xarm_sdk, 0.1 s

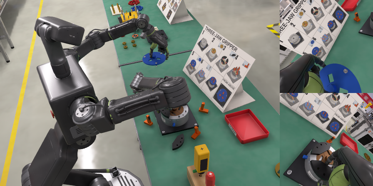R 407 -90 78, 0 0 -100, 97 -26 0, 27, tips 15 17 124, 15 74 125, 7 44 74, -10 40 66, -21 39 60. L 563 231 151, -14 9 -99, -80 57 16, 48, tips 15 -4 125, 15 -90 126, 6 -45 63, -10 -43 56, -22 -42 51. Base. Camera -41 -980 1003, 27 73 -63, 89 -44 -12
right.set_servo_cartesian([406.8, -89.8, 77.7, -179.9, -0.2, 75.0])
right.set_gripper_position(237)
right.move_thumb(15.1, 17.5, 124.5)
right.move_index(15.1, 74.5, 125.2)
right.move_middle(6.6, 43.9, 73.8)
right.move_ring(-9.9, 40.0, 65.8)
right.move_little(-21.1, 39.4, 59.5)
left.set_servo_cartesian([562.6, 230.9, 151.4, 170.5, -0.1, -125.3])
left.set_gripper_position(429)
left.move_thumb(15.1, -3.8, 124.8)
left.move_index(14.9, -89.7, 125.6)
left.move_middle(6.3, -44.7, 62.8)
left.move_ring(-10.4, -42.7, 56.3)
left.move_little(-21.8, -41.6, 51.4)
base.move(0.0, 0.0, 0.0)

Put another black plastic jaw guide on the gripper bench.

right.set_servo_cartesian([407.1, -90.0, 77.7, -179.9, -0.2, 75.0])
right.set_gripper_position(176)
right.move_thumb(15.1, 22.5, 124.5)
right.move_index(15.1, 70.2, 125.2)
right.move_middle(6.6, 44.0, 73.9)
right.move_ring(-10.0, 40.8, 65.1)
right.move_little(-20.9, 39.4, 59.6)
left.set_servo_cartesian([562.6, 230.9, 152.2, 170.4, -0.1, -125.3])
left.set_gripper_position(297)
left.move_thumb(15.7, -23.0, 124.6)
left.move_index(16.1, -68.3, 124.6)
left.move_middle(6.3, -44.8, 62.7)
left.move_ring(-10.6, -43.0, 56.1)
left.move_little(-21.2, -40.9, 51.5)
base.move(0.0, -0.2, 0.0)
